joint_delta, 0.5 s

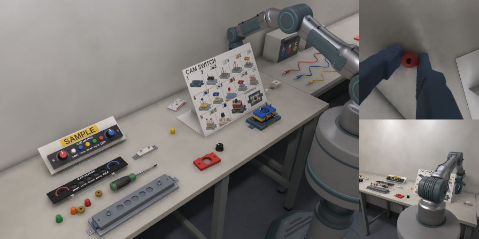R joints -3 66 58 3 59 -58, 735 47 12, -7 4 -100, -86 51 8, 28. Torso joints 169. Base. Camera -534 1135 956, 69 -41 -59, -51 -86 0

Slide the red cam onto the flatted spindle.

R564451554492498417491 B500500500
